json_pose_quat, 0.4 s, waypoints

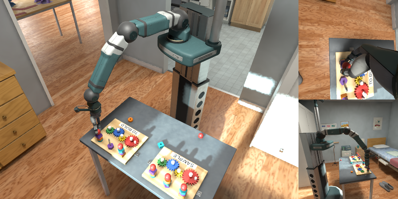R 674 66 102, 25 55 -80, -33 -73 -60, 25, tips 16 26 125, 21 66 126, 4 67 125. Base. Camera 852 863 1020, -42 -61 -67, -82 57 -2
{"arm": {"position": [0.674, 0.066, 0.102], "rotation": [0.311, -0.927, 0.199, -0.068], "gripper": 0.025, "thumb": [0.016, 0.026, 0.125], "index": [0.021, 0.066, 0.126], "middle": [0.004, 0.067, 0.125]}, "base": [0.000, 0.000, 0.000]}

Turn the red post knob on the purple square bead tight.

{"arm": {"position": [0.669, 0.068, 0.103], "rotation": [0.257, -0.769, 0.555, -0.185], "gripper": 0.011, "thumb": [0.017, 0.033, 0.123], "index": [0.021, 0.062, 0.124], "middle": [0.004, 0.063, 0.124]}}
